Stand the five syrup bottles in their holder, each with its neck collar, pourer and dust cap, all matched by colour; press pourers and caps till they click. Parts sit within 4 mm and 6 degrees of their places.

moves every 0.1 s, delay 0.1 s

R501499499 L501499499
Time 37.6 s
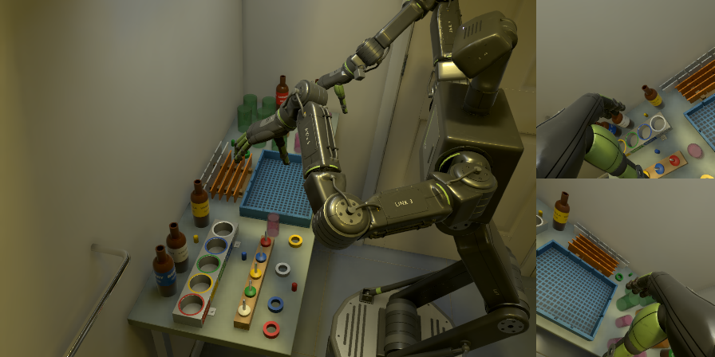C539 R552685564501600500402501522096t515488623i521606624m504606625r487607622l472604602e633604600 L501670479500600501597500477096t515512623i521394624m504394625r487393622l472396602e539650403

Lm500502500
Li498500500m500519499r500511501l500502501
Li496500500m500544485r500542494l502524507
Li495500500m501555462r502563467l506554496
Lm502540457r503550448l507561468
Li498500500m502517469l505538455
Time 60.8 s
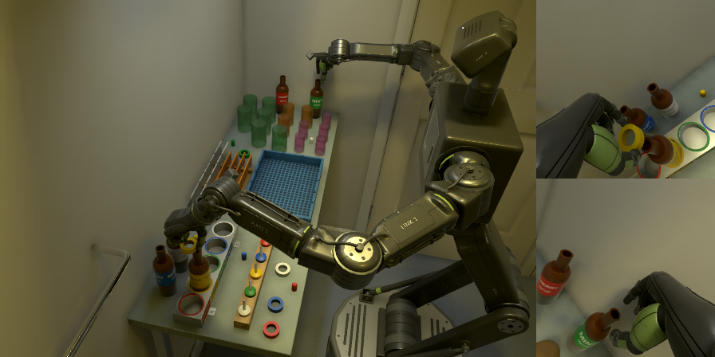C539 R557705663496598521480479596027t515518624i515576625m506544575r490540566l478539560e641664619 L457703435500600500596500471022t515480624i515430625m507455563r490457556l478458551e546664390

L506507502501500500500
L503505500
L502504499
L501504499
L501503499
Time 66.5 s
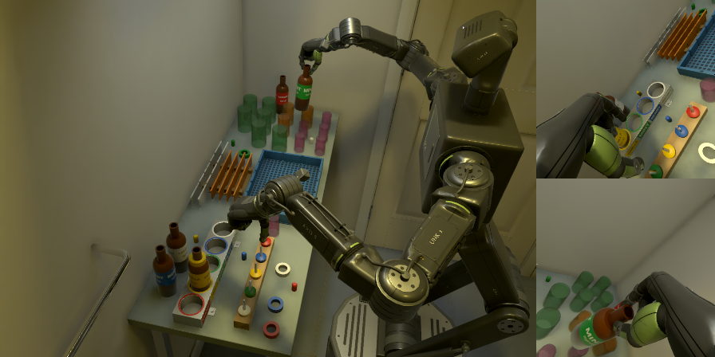C539 R538674613484598514425479563009t515530625i515563625m507545563r490542556l478542551e629664619 L494701445500600500579500439041t515492624i515415625m506457574r490460566l479461559e562662372

R499498492
hold
hold
R501498500
hold
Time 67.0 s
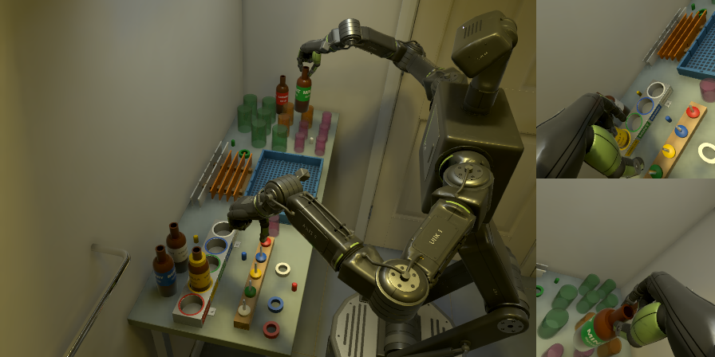C539 R537674610484598513423479561009t515530625i515563625m507545563r490542556l478542551e627665619 L494701445500600500579500439041t515492624i515415625m506457574r490460566l479461559e562662372

hold
hold
hold
hold
B502503503
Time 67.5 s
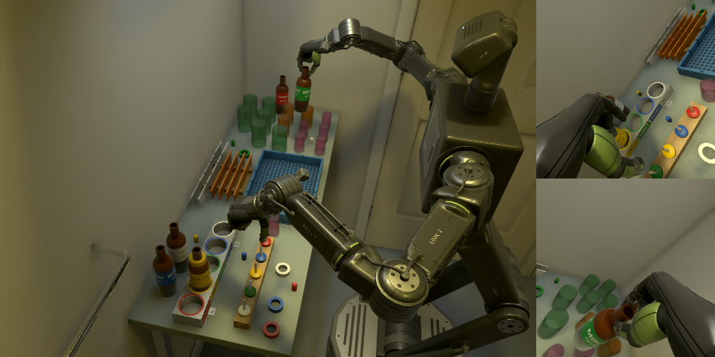C539 R537674610484598513423479561009t515530625i515563625m507545563r490542556l478542551e627665619 L494701445500600500579500439041t515492624i515415625m506457574r490460566l479461559e562662372

B510510511
R500499498 B520520522
B528530532
B534538540
B538542545
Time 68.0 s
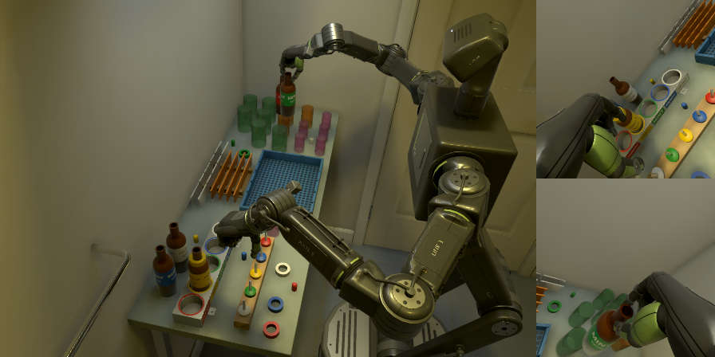C539 R517674595483598511419479555009t515530624i515563625m507545563r490542556l478542551e609665612 L486701427500600500584500445041t515492624i515415625m506457574r490460566l479461559e560662362

B539543546
B536540542
B531535536
B523526528
B514516518
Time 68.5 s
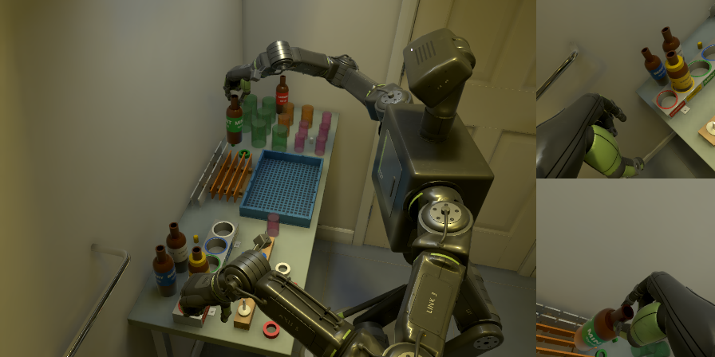C539 R475674554482598509411479540009t515530625i515563625m507545563r490542556l478542551e561664585 L473702383500600501592500460041t515492624i515415625m506457574r490460566l479461559e557662330

Rt502518494i502485495r500501499
hold
hold
hold
R497499496500499500500
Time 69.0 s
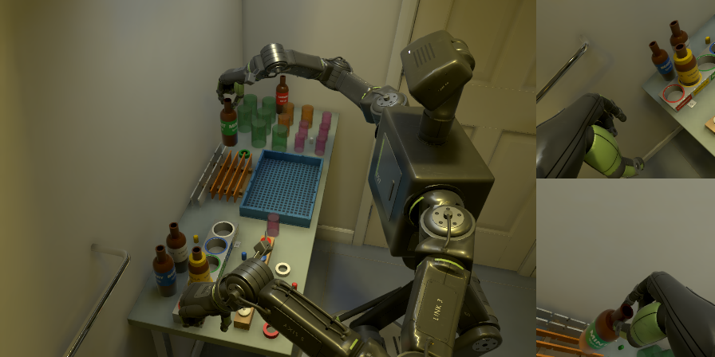C539 R474674553481598508410479539009t516530624i515563625m507545563r490543556l478542551e559664583 L474700382499600500592501461041t515492624i515415625m506457574r490460566l479461559e558662328

hold
hold
hold
hold
hold
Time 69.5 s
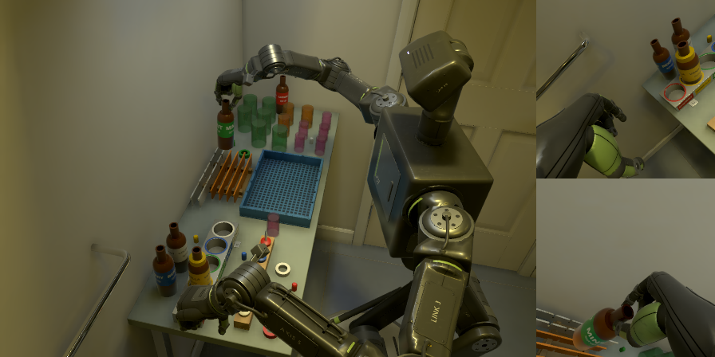C539 R473674552481598508410479539009t516530624i515564625m507545563r490543556l478542551e558664583 L473701381500600500592500461041t515492624i515415625m506457574r490460566l479461559e557662328

R500500491500497500500 L507505506500503500500
R499502479500493500500 L514512513500506500500
R499505467500489500500 L522519520500509500500
R499507458500486500500 L528522527500511500500
R498509451500483501500t500517495 L530522532500513500500
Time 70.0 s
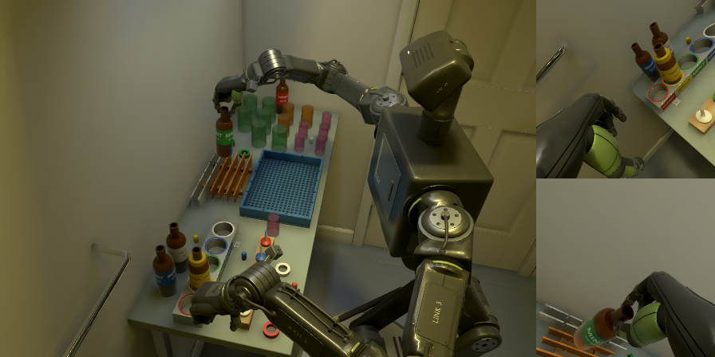C539 R472677539480598505405480524009t516531624i515564625m507545563r490543556l478542551e553667581 L482709390500600500586500449041t515492624i515415625m506457574r490460566l479461559e560664327

R498510448500482501500 L531522534500514500500
R497512447500482500500 L530522535500514500500
R497512447500482500500 L530521535501513500500
R497512447499482500500 L529521535501513500500
R497512448499482500500 L529521536500514500500
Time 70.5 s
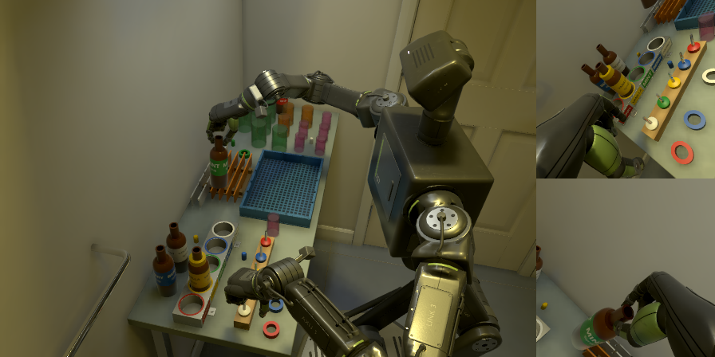C539 R470684512479598499402479494009t515530625i515563625m507545563r490543556l478542551e543672574 L496720407500600500572500431041t515492624i515415625m506457574r490460566l479461559e559668328

R497513448500482500500 L527522536500513500500e484513511
R497513448500482501500 L525525535500512500500
R497514448499482501500 L520529528500510500500
R497514448499482500500 L516532521500507500500
R497514448500482500500 L509526511500504500500
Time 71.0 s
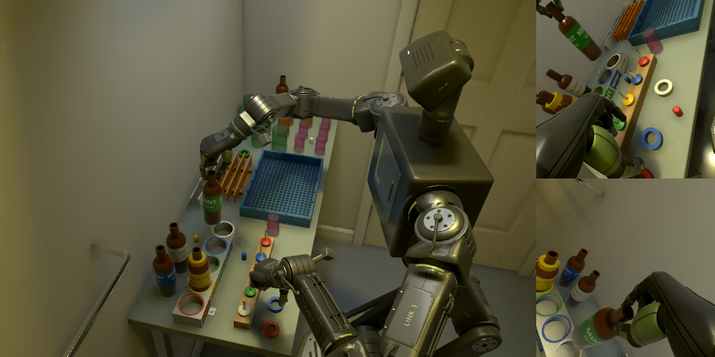C539 R467693480482598491412480458009t515530625i515563625m507545563r490543556l478542551e529680558 L510737426500600499554500416041t515492624i515415625m506457574r490460566l479461559e550680335

R496514449500483500500e482512468 L504517504
R497514453499485500500 L502509501
R498513460499486501500
R499509472499490501500
R499504482499494500500
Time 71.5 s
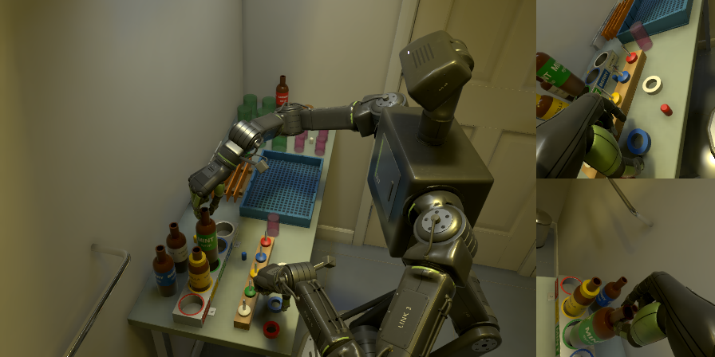C539 R465701456485598486426479436009t515530625i515563625m507545563r490543556l478542551e521684543 L511742427500600500553500415041t515492624i515415625m506457574r490460566l479461559e550682337

R500501492500497500500
R501499499500499501500
hold
R501498501
hold
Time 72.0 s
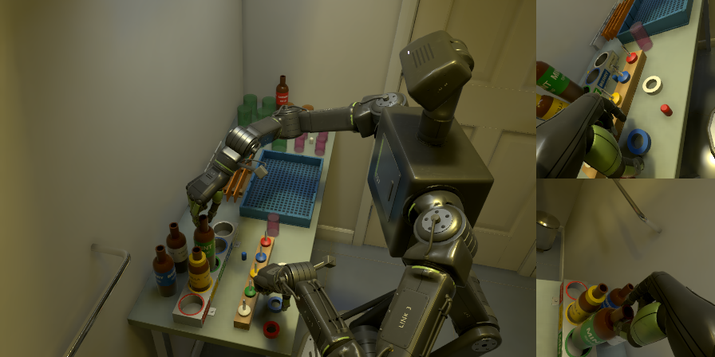C539 R464702454485598486428479433009t515530625i515563625m507545563r490543556l478542551e520685542 L511742427500600500553500415041t515492624i515415625m506457574r490460566l479461559e551682337

hold
L500499501
hold
hold
L501499501
